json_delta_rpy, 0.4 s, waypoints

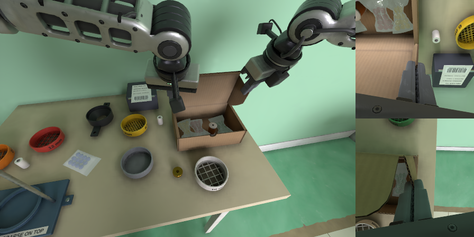R 500 -195 171, 37 13 -92, 43 -90 5, 2. L 461 20 171, 45 1 -90, 8 100 5, 2. Base. Head 1 45. Camera 121 2 426, 70 1 -71, 2 -100 0

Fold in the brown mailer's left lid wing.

{"right": {"position": {"x": -17.9, "y": 9.0, "z": -12.6}, "rotation": {"roll": 6.8, "pitch": -6.7, "yaw": -16.3}, "grip": 0.00}, "left": {"position": {"x": -14.4, "y": -16.6, "z": -12.6}, "rotation": {"roll": -3.6, "pitch": -8.6, "yaw": 16.4}, "grip": 0.00}, "base": {"forward": -0.1, "left": 0.0, "turn_left": 0.0}, "head": {"pan": 0.1, "tilt": -0.1}}
